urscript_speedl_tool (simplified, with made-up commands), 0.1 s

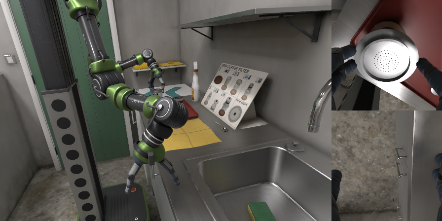R -67 419 466, 0 100 0, 97 0 24, 126, tips 0 -75 146, 12 74 147, -12 74 147. L -81 345 1288, -1 100 1, 73 1 -68, 84, tips 0 51 145, 12 -50 147, -12 -50 147. Base. Camera 453, -2 36 93, 100 6 0

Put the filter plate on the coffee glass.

right: speedl(in_tool([0.000, 0.000, 0.000, 0.00, 0.00, 0.00]), a=5)
right: rq_move(0)
right: set_thumb([0.000, 0.000, 0.000])
right: set_index([0.000, 0.000, 0.000])
right: set_middle([0.000, 0.000, 0.000])
left: speedl(in_tool([0.000, 0.000, 0.000, 0.00, 0.00, 0.00]), a=5)
left: rq_move(115)
left: set_thumb([0.000, 0.000, 0.000])
left: set_index([0.000, 0.000, 0.000])
left: set_middle([0.000, 0.000, 0.000])
set_base([0.000, 0.000, 0.00])
